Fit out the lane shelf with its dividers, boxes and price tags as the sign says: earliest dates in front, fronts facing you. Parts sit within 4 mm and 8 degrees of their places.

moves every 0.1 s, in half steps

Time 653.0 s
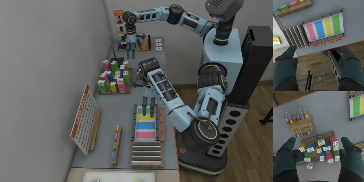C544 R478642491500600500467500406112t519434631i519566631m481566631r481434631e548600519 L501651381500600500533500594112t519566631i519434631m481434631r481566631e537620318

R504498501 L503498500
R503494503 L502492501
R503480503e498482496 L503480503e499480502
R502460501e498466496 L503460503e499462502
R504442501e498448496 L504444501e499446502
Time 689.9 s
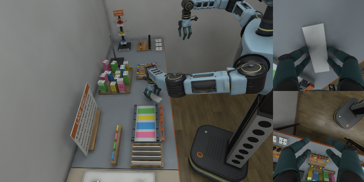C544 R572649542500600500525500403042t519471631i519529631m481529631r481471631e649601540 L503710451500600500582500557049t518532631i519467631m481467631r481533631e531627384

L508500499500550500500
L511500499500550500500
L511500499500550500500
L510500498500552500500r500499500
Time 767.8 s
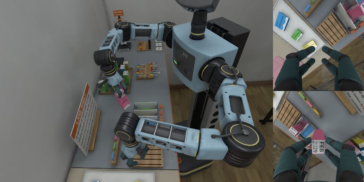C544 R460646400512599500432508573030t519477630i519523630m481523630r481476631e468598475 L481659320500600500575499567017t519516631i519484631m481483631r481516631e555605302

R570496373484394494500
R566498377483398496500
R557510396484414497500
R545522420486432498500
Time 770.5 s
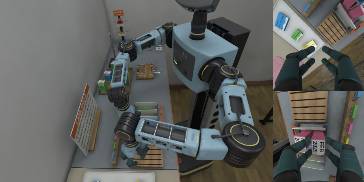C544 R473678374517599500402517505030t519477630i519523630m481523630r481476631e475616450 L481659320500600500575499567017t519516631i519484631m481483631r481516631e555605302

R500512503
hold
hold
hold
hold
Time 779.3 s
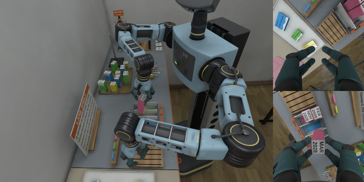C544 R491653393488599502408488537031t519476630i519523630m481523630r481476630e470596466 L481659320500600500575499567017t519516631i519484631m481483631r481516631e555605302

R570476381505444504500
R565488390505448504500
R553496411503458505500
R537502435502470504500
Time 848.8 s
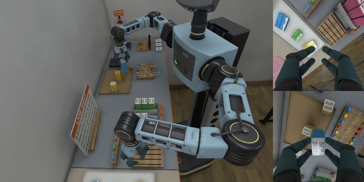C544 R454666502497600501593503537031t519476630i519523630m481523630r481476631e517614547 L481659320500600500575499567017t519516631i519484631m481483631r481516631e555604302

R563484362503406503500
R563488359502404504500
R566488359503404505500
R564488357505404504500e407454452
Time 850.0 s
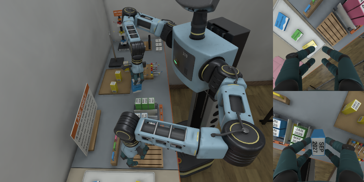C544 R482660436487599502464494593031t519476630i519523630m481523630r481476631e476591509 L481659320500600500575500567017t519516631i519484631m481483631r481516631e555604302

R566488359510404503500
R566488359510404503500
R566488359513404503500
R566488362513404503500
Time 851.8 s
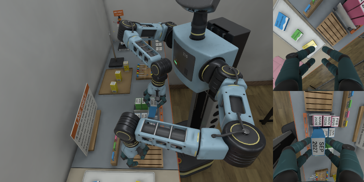C544 R503656387481598501402481505031t519476630i519523630m481523630r481476631e477589453 L481659320500600500575499567017t519516631i519484631m481483631r481516631e555604302

Ri500490498r500512497
hold
hold
R500502503502502501500
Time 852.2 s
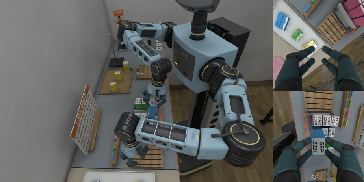C544 R503656387481598501402481505031t519476630i519523631m481523630r481477631e477589453 L481659320500600500575499567017t519516631i519484631m481483631r481516631e555604302

R500510503
R500528503
R502546504500502500500
R502566504
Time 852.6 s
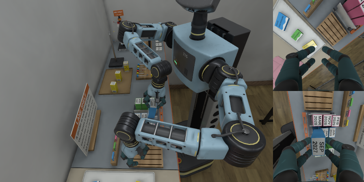C544 R503659387481598502402481506031t519476630i519523631m481523630r481477631e477590452 L481659320500600500575499567017t519516631i519484631m481483631r481516631e555604302

R502578504e500530482
R503586503
R503586503500500500500
R502584504
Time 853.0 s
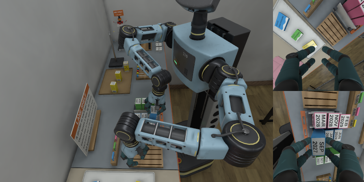C544 R503671387481598502402481506031t519476630i519523631m481523630r481477631e476595449 L481659320500600500575499567017t519516631i519484631m481483631r481516631e555604302

R502578504
R500562503
R500546503
R502532501
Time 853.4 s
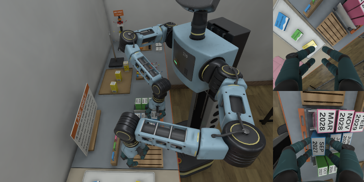C544 R503684388481598502402481506031t519476630i519523631m481523630r481477631e477600447 L481659320500600500575499567017t519516631i519484631m481483631r481516631e555604302

R503520503
hold
R500504503
hold
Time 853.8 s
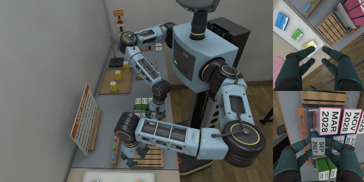C544 R503686388481598502402481506031t519476630i519523631m481523630r481477631e477602446 L481659320500600500575499567017t519516631i519484631m481483631r481516631e555604302

R500500503
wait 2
Rt500503500i500494499m500494499r500506499
Rt500499500i500499500m500500501r500499500
Rt500498500i500502500m500502500r500498500
Rt500497500i500503500m500503500r500497500
hold
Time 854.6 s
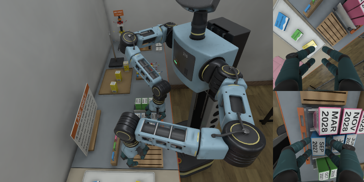C544 R503686388481598502402481506035t519474630i519525631m481526631r481474631e477602447 L481659320500600500575499567017t519516631i519484631m481483631r481516631e555604302

hold
Ri500503500m500502500r500498500
Rt500499500
R502494501r500498500
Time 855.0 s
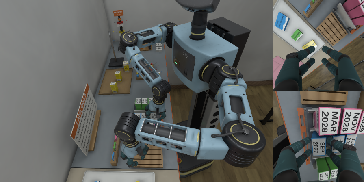C544 R503686388481598502402481506039t519473630i519528631m481528631r481472631e477602447 L481659320500600500575499567017t519516631i519484631m481483631r481516631e555604302

R502484501m500501500
R498468506500502500500t500499501
R493448515498506499500
R478442531496516499500
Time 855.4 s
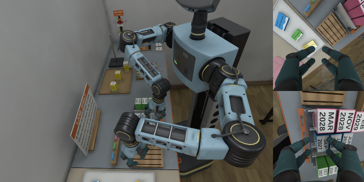C544 R502684388481598502402481507041t519471631i519529631m481528631r481471631e476600448 L481659320500600500575499567017t519516631i519484631m481483631r481516631e555604302

R459450554494530498500
R437468580493544496500
R421486598491556495500
R411498610490562494500
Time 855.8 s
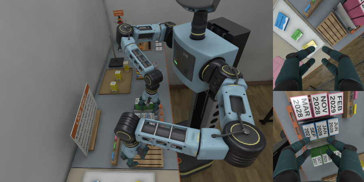C544 R495676396483599501404483524042t519471631i519529631m481529631r481471631e471596462 L481659320500600501575499567017t519516631i519484631m481483631r481516631e555604302

R407504615490564494500
R407506618492566493500e490500644
R407508618492566493500e502502642
R407508618492568493500
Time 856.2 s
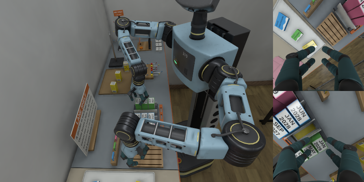C544 R479677416488599501420490560042t519471631i519529631m481529631r481471631e468596485 L481659320500600501575499567017t519516631i519484631m481483631r481516631e555604302

R406510619494568495500
R406512619495568493500
R406514619495566493500
R407516618495566493500
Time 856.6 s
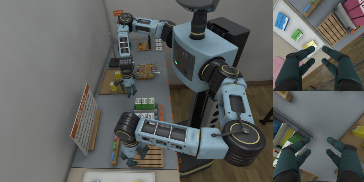C544 R466678432492600501443495582042t519471631i519529631m481529631r481471631e473598506 L481659320500600501575499567017t519516631i519484631m481483631r481516631e555604302

R406518619497566495500
R406518619497568495500e538516569
R404518618497568495500
R407516615500566494500
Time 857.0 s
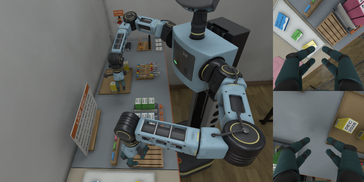C544 R449681452496600500481500598042t519471631i519529631m481529631r481471631e479602519 L481659320500600500575499567017t519516631i519484631m481483631r481516631e555604302

R411516610500562494500
R422514597501554496500
R439510577500544497500
R460506550501530498500
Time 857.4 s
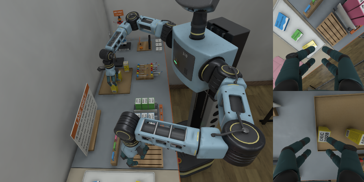C544 R437684467500600500509500600042t519471631i519529631m481529631r481471631e482604524 L481659320500600500575499567017t519516631i519484631m481483631r481516631e555604302

R479502527
hold
hold
hold
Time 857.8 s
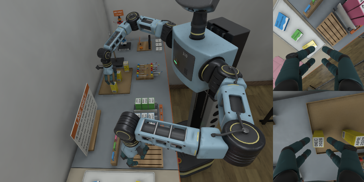C544 R433684471500600500519500598042t519471631i519529631m481529631r481471631e483605524 L481659320500600500575499567017t519516631i519484631m481483631r481516631e555604302

R502500501
hold
hold
hold
R503498500
R504498498
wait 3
R502508501
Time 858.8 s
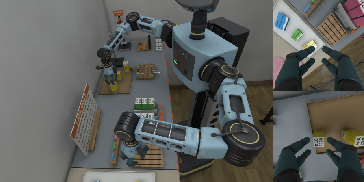C544 R433684471500600500519500598042t519471631i519529631m481529631r481471631e483605524 L481659320500600500575499567017t519516631i519484631m481483631r481516631e555604302

R502518501
R502528501
R502534501t500505500i500495500m500495500r500504500
R502532501
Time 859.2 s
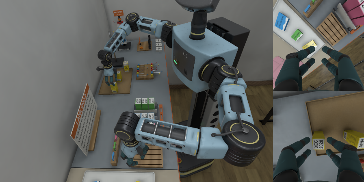C544 R433688471500600500519500598040t519472631i519528631m481528631r481472631e482606524 L481659320500600500575499567017t519516631i519484631m481483631r481516631e555604302

R502524501r500504500
R500514500t500503499i500496499m500496499r500504499
Rt500506498i500491498m500492498r500508498
Rt500509497i500486496m500487496r500513497
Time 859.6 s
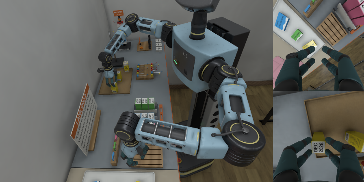C544 R433691471500600500519500598032t519476631i519525631m481524631r481475630e481607523 L481659320500600500575500567017t519516631i519484631m481483631r481516631e555604302

hold
hold
R505488497500502500500
R510474488500508500500
R527456465499520502500e498482496
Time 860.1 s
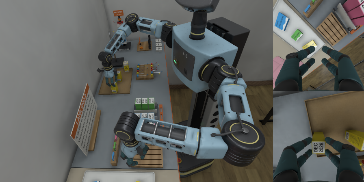C544 R433689470500600500521500598031t519477630i519524631m481523630r481477630e481606523 L481659320500600500575499567017t519516631i519484631m481483631r481516631e555604302

R542442441500536500500e497470492
R560436415500550500500
R572438398500562500500
R579440386500568500500
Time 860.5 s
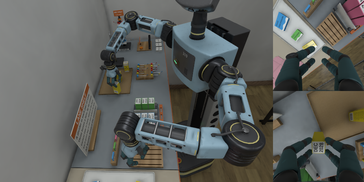C544 R441681459500600500542500591031t519477630i519524631m481523630r481477630e480602521 L481659320500600500575499567017t519516631i519484631m481483631r481516631e555604302

R583442384498572499500
R585442383498572499500e469460434
R585442383498572499500
R586442381498572499500
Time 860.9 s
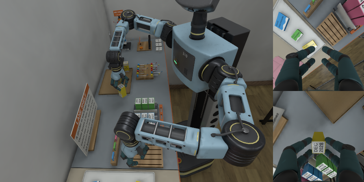C544 R455671438499600500577500564031t519477630i519524631m481523630r481477630e476596511 L481659320500600500575499567017t519516631i519484631m481483631r481516631e555604302

R586444381498574499500
R584448380498574499500
R584456380498574499500
R584468380498572499500
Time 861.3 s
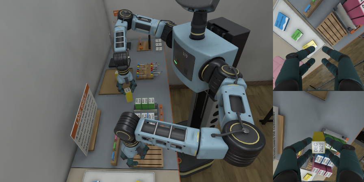C544 R468663419499600501596500529031t519477630i519524631m481523630r481477630e472590496 L481659320500600500575499567017t519516631i519484631m481483631r481516631e555604302

R582480386498570499500e495472383
R568490405498558499500e502476399
R551496431498544499500e504486425
R531500461498526499500
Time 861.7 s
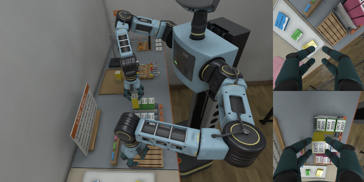C544 R478661405500600501600500498031t519477630i519524631m481523630r481477630e471586479 L481659320500600500575499567017t519516631i519484631m481483631r481516631e555604302

R516500482
hold
hold
hold
hold
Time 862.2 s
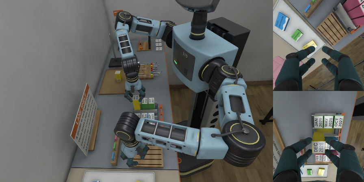C544 R479661403500600501600500495031t519477630i519524631m481523630r481477630e471586476 L481659320500600500575499567017t519516631i519484631m481483631r481516631e555604302

R500502503497500500500
R500508503496498499500
R500524503
R500540503497496497500
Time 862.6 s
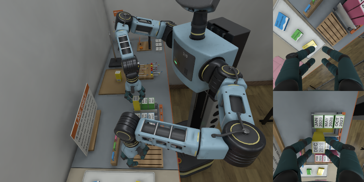C544 R479663403501600499600499495031t519477630i519524631m481523630r481477630e471587477 L481659320500600500575499567017t519516631i519484631m481483631r481516631e555604302

R500558503
R502570504
R502578504
R502580504
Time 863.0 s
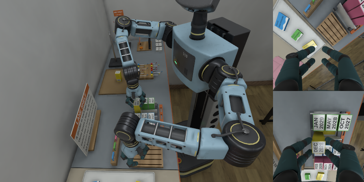C544 R479673403502600499600498497031t519477630i519524631m481523630r481477630e470592475 L481659320500600500575499567017t519516631i519484631m481483631r481516631e555604302

R502576504
R503568503
R503554503
R503540503
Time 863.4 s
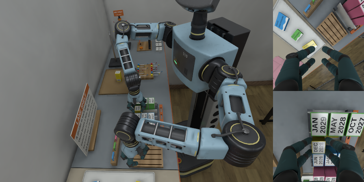C544 R479684403502600499600498497031t519477630i519524631m481523630r481477630e469597473 L481659320500600500575499567017t519516631i519484631m481483631r481516631e555604302

R500526503
R500518503
hold
hold
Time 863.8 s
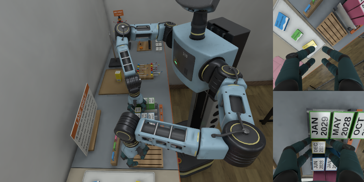C544 R479688403501600499600499497031t519477630i519524631m481523630r481477630e468599472 L481659320500600500575499567017t519516631i519484631m481483631r481516631e555604302

hold
Rt500505499i500490497m500491498r500509497
Rt500502499i500497499m500497499r500503499
Rt500499500i500501500m500501500r500499500
Rt500497500i500503500m500503500r500497500
Rt500496500i500503500m500503500r500496500
Rt500497500r500497500
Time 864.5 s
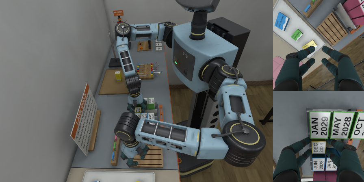C544 R479688403501600499600499497038t519473630i519527631m481527631r481473630e468599472 L481659320500600500575499567017t519516631i519484631m481483631r481516631e555604302

Ri500502500
Rt500499500m500501500
Rm500501500r500499500
R503490503t500499500m500501500
R503476503t500499501r500499501
R502446504500502500500m500501501
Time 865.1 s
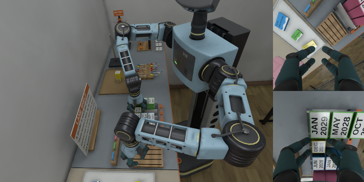C544 R479687403501600498600498497041t519472631i519528631m481528631r481472631e468599472 L481659320500600500575499567017t519516631i519484631m481483631r481516631e555604302

R499422510500504500500
R494414532500510500500e509450542
R489422559500518500500e511452564
R483446594501528498500e512464597
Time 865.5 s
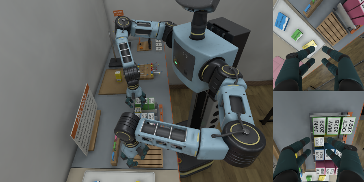C544 R478675407501600498600499492041t519471631i519528631m481529631r481471631e469592479 L481659320500600501575499567017t519516631i519484631m481483631r481516631e555604302

R478470621501538498500
R474488641503544500500
R472498650503548500500
R472504653503550500500
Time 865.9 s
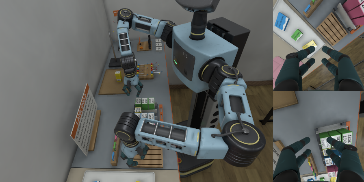C544 R474671426501600498596499471041t519471631i519528631m481529631r481471631e473589499 L481659320500600501575499567017t519516631i519484631m481483631r481516631e555604302

R472506653503550500500
R475508652503550500500e571548645
R476510651503548500500e583570640
R475512652503548500500e598578631
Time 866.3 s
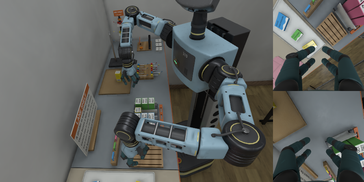C544 R469672450500600498584499447041t519471631i519528631m481529631r481471631e483596523 L481659320500600501575499567017t519516631i519484631m481483631r481516631e555604302

R474514654503550500500e608584614
R474512654503550500500
R474512654504550498500
R475512655504550498500
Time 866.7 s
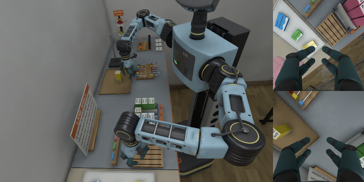C544 R465674470500600498570498429041t519471631i519528631m481529631r481471631e502608541 L481659320500600500575499567017t519516631i519484631m481483631r481516631e555604302

R474512654506550500500
R474512654504550501500
R472510655504550501500e590540524
R474512654503550500500e574532516
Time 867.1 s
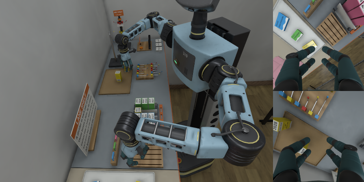C544 R460675497500600499546499411041t519471631i519528631m481529631r481471631e518616547 L481659320500600500575499567017t519516631i519484631m481483631r481516631e555604302

R474512654503550500500e560528510
R475512652503550500500e546522505
R476514648503548500500
R479524629503542500500
